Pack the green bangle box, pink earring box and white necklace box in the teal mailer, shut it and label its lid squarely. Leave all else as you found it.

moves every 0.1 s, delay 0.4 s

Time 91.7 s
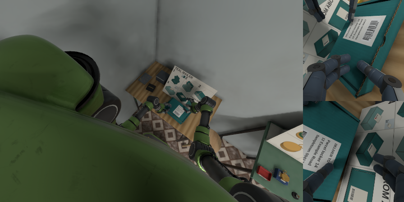C565 R580713340474577559526447581075t500453645i512545647m488546647e565648243 L540719334575560529479562425012t500515646i512486647m488486646e452652265

R487503488t500492501
R487503487t500491501
R487503486t500490500
R487503486t500489500
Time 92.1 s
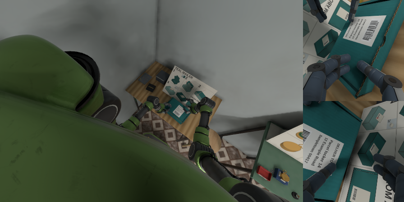C565 R578714338474577559526447581070t500458645i512545647m488546647e564649241 L540719334575560529479562425012t500515645i512486647m488486646e452652265

R487503486
R487504486t500488499
R487504486t500488499
R486504486t500487499
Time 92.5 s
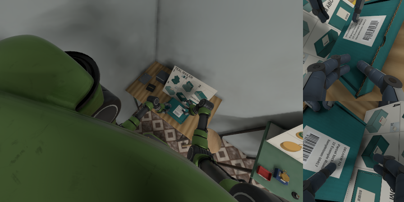C565 R575714335474577559526447581071t500458646i512545647m488546647e562650238 L541719334575560529479562425012t500515645i512486647m488486646e453652265

R486504486
R487504486t500488499
R488504486t500488499
R489504487t500488499
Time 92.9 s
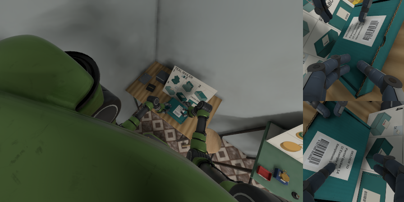C565 R572714332474577559526447581073t500456645i512545647m488546647e560651233 L541719334575560529479562425012t500515645i512486647m488486646e453652265

R490505489 Lt500508503
R492505492
Rt500489500
hold
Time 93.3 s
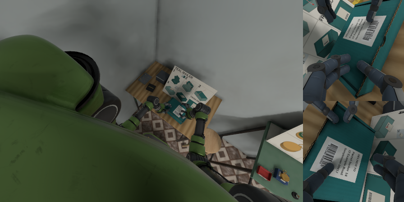C565 R568714327474577559526447581075t500453645i512545647m488546647e558652228 L541719334575560529479562425012t500515645i512486647m488486646e453652265

hold
R498491497 L500489499t500513502i500496500m500496500
R499479495501501499500 L499475499501500501500t500523501i500487500m500487500
R504468485503503498500 L491461498503500504500t500527499i500484500m500484500
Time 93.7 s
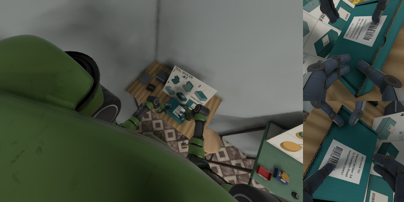C565 R566714326474577559526447581075t500453645i512545647m488546647e557653226 L541719334575560529479562425012t500515646i512486647m488486646e453652265

R511463472506506496500t500503500 L481453497507500507500t500512498
R517463459508509494500t500509501 L473453496509500509500t500498499
R519463453509510493500 L472457497510500510500t500492500
R519467455509510493500t500506500 L480471498507500507500
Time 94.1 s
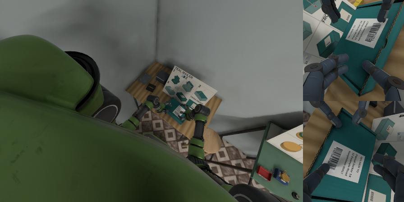C565 R566710324475577559526447581085t500444645i512545647m488546647e556653225 L540714334574560529479562425034t500530647i512480647m488480647e452652263

R517472462508509494500 L489485499504500504500
R511482476
hold
R502497497
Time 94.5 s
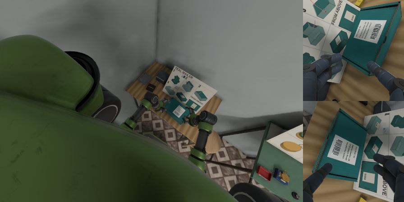C565 R572697311487572568530437572077t500451646i512545647m488546647e550653207 L531698334567565536471567432046t500533646i512470647m488470647e447651257

L500500500
hold
hold
hold
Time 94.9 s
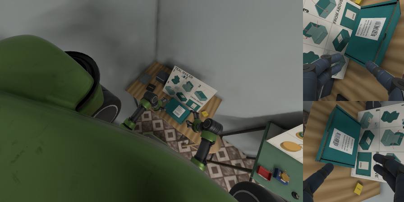C565 R575692305493569572532433568076t500453646i512545647m488546647e546652201 L530697334567565536471568432045t500532646i512470647m488470647e446650257

hold
R499501499
hold
hold
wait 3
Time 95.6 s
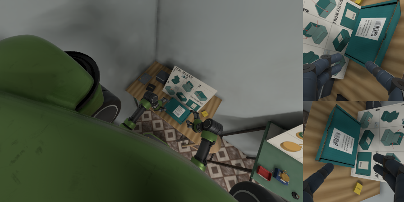C565 R576692305493569572532433568076t500453646i512545647m488546647e545652201 L530697334567565536471568432045t500532646i512470647m488470647e446650257

hold
hold
hold
hold
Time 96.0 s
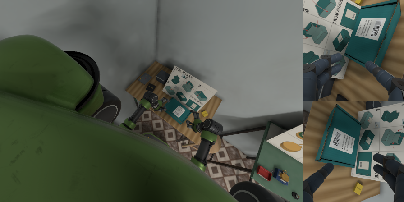C565 R575692305493569572532433568076t500453646i512545647m488546647e545652200 L530697334567565536471568432045t500532646i512470647m488470647e446650257

hold
hold
hold
hold
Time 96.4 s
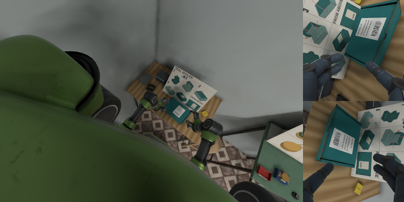C565 R575692305493569572532433568076t500453646i512545647m488546647e545652200 L530697334567565536471568432045t500532646i512470647m488470647e446650257

done
